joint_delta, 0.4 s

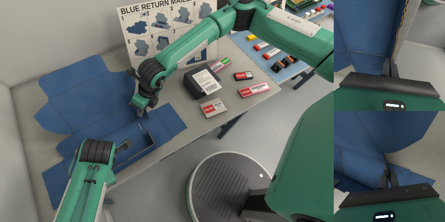R joints 87 15 -98 89 -94 62 73, 602 74 52, 10 30 -95, 4 -95 -30, 8. L joints 100 55 -115 111 77 -81 -54, 553 340 57, 10 24 -97, -93 37 0, 2. Torso joints 576. Base. Camera 346 280 690, 25 -38 -89, -82 -58 2

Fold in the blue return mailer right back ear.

R500500500500500500502492 L497499499495504503496498 B500500500
